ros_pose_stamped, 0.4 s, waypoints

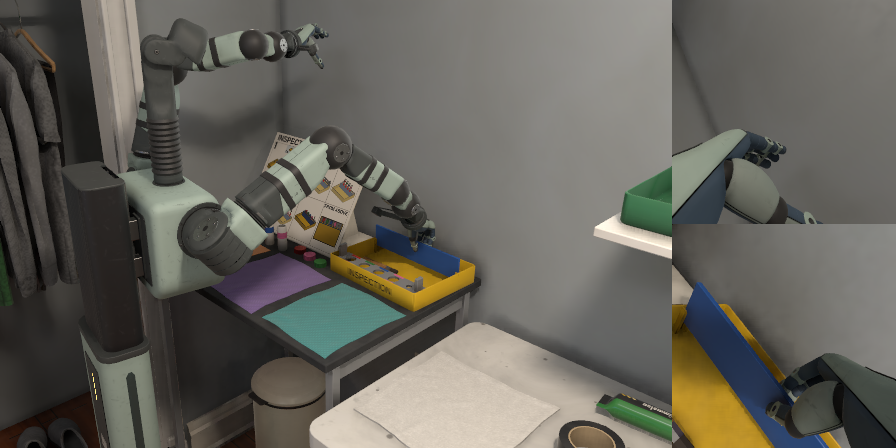R 656 -143 71, 6 13 -99, 96 27 10, 0, tips 13 34 103, 17 48 104, 4 47 104, -11 45 102. L 546 138 560, 79 18 -58, -44 -49 -75, 80, tips 12 7 104, 18 -85 106, 3 -86 105, -11 -86 102. Base. Camera -382 -1270 757, 53 76 -38, 82 -57 0
right_pose: {position: {x: 0.6563, y: -0.1427, z: 0.0711}, orientation: {x: -0.599, y: -0.797, z: -0.070, w: 0.013}}
right_gripper: {position: 0.0003}
right_thumb: {thumb_x: 0.0128, thumb_y: 0.0343, thumb_z: 0.1029}
right_index: {index_x: 0.0165, index_y: 0.0477, index_z: 0.1040}
right_middle: {middle_x: 0.0040, middle_y: 0.0468, middle_z: 0.1043}
right_ring: {ring_x: -0.0111, ring_y: 0.0448, ring_z: 0.1015}
left_pose: {position: {x: 0.5460, y: 0.1383, z: 0.5599}, orientation: {x: -0.791, y: 0.407, z: -0.349, w: 0.296}}
left_gripper: {position: 0.0797}
left_thumb: {thumb_x: 0.0124, thumb_y: 0.0068, thumb_z: 0.1040}
left_index: {index_x: 0.0178, index_y: -0.0852, index_z: 0.1056}
left_middle: {middle_x: 0.0032, middle_y: -0.0859, middle_z: 0.1050}
left_ring: {ring_x: -0.0108, ring_y: -0.0864, ring_z: 0.1019}
base: {forward: 0.0000, left: 0.0000, turn_left: 0.000}

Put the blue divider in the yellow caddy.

right_pose: {position: {x: 0.6563, y: -0.1427, z: 0.0631}, orientation: {x: -0.599, y: -0.797, z: -0.070, w: 0.013}}
right_gripper: {position: 0.0000}
right_thumb: {thumb_x: 0.0173, thumb_y: 0.0574, thumb_z: 0.0908}
right_index: {index_x: 0.0167, index_y: 0.0306, index_z: 0.0953}
right_middle: {middle_x: 0.0033, middle_y: 0.0423, middle_z: 0.1020}
right_ring: {ring_x: -0.0101, ring_y: 0.0424, ring_z: 0.1011}
left_pose: {position: {x: 0.5466, y: 0.1380, z: 0.5602}, orientation: {x: -0.791, y: 0.408, z: -0.347, w: 0.296}}
left_gripper: {position: 0.0796}
left_thumb: {thumb_x: 0.0124, thumb_y: 0.0066, thumb_z: 0.1040}
left_index: {index_x: 0.0178, index_y: -0.0853, index_z: 0.1048}
left_middle: {middle_x: 0.0033, middle_y: -0.0861, middle_z: 0.1049}
left_ring: {ring_x: -0.0109, ring_y: -0.0865, ring_z: 0.1019}
